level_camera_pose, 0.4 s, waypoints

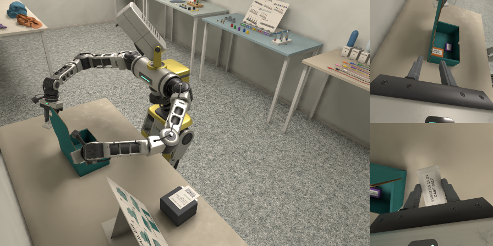R -648 914 1212, -11 96 -25, -90 1 43, 49. L -377 821 873, -49 64 59, 77 0 64, 40. Base. Camera 1030, 4 58 81, 100 -7 0
R338729553489596475410501543049 L406705468451564559577500564040 B500500500

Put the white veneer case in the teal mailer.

R362726552487597482421501561046 L406705468451565559577500564040
